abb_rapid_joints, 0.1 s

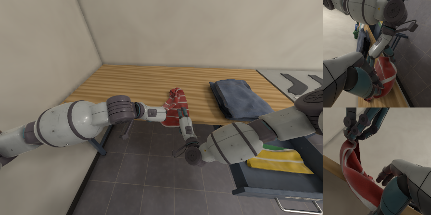R joints -65 146 41 120 -41 -95 129, 684 -73 785, 84 15 -53, 52 9 85, 89, tips 21 3 153, 30 113 155, 6 113 155. L joints 80 54 -62 136 38 -56 -19, 619 67 882, 67 7 -74, -10 100 0, 0, tips 19 -52 154, 29 -65 155, 5 -64 155. Torso joints 376. Base. Head 5 45. Camera 235 7 1329, 70 6 -71, 9 -100 0
T_ROB_R: MoveAbsJ [-65.2,145.9,40.9,120.0,-40.6,-95.3,129.4], vmax, fine, tool0;
T_ROB_R: g_MoveTo 89.4;
T_ROB_R: Set_thumb [21.5,3.3,153.2];
T_ROB_R: Set_index [29.7,112.7,154.6];
T_ROB_R: Set_middle [5.8,113.4,154.8];
T_ROB_L: MoveAbsJ [80.0,53.8,-62.0,136.1,38.5,-56.3,-18.5], vmax, fine, tool0;
T_ROB_L: g_MoveTo 0.0;
T_ROB_L: Set_thumb [18.7,-52.0,153.9];
T_ROB_L: Set_index [29.5,-64.6,155.4];
T_ROB_L: Set_middle [5.1,-64.1,155.2];
Set_torso [376.4];
Set_base [0.0,0.0,0.0];
Set_head [5.0,45.0];

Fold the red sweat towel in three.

T_ROB_R: MoveAbsJ [-65.0,145.7,40.9,120.1,-40.6,-95.2,129.4], vmax, fine, tool0;
T_ROB_R: g_MoveTo 89.6;
T_ROB_R: Set_thumb [21.6,2.9,153.2];
T_ROB_R: Set_index [29.6,112.9,154.6];
T_ROB_R: Set_middle [5.8,113.7,154.8];
T_ROB_L: MoveAbsJ [80.0,53.8,-62.0,136.1,38.4,-56.4,-18.5], vmax, fine, tool0;
T_ROB_L: Set_thumb [24.8,-84.4,140.3];
T_ROB_L: Set_index [28.6,-42.7,145.8];
T_ROB_L: Set_middle [6.5,-53.9,149.7];
